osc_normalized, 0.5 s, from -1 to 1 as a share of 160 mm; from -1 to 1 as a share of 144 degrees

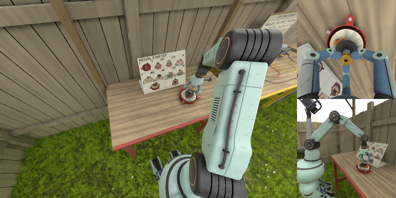R 435 -306 898, 1 0 -100, -61 79 -1, 25, tips 0 -21 132, 17 10 131, -17 9 132. Base. Camera 44 187 1492, 56 -19 -81, -32 -95 0

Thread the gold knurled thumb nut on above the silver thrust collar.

[0.004, 0.009, -0.061, 0.000, 0.000, 0.000, 0.86, 0.000, 0.000, 0.000, 0.000, 0.000, 0.000, 0.000, 0.000, 0.000, 0.000, 0.000, 0.000]
